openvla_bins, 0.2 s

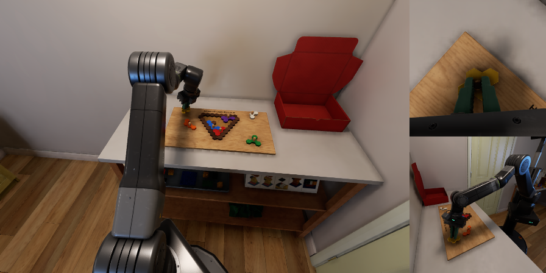R -105 -168 1004, -26 45 86, 76 -46 47, 11. Camera 656, 0 -71 -71

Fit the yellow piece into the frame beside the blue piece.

134 122 119 130 146 146 0
